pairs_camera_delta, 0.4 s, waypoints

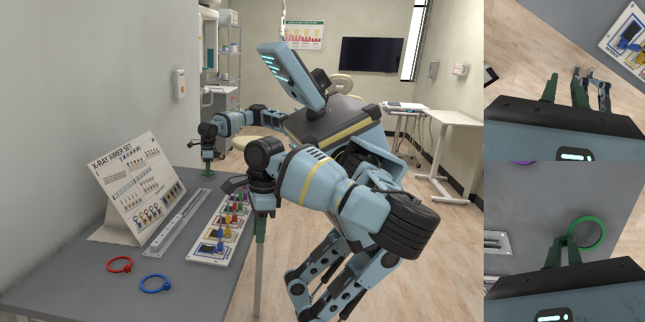R -161 56 1545, -3 94 34, -9 -34 94, 13. L 42 179 797, -4 94 33, -11 -33 94, 26. Base. Camera 605, 3 -94 -33

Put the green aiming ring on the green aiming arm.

R: position x=+51 y=-45 z=-127 rotation rx=+0.8 ry=-19.4 rz=-7.1 grip=-13 | L: position x=+0 y=+0 z=-1 | base forward=+0 left=+0 turn_left=+0.0
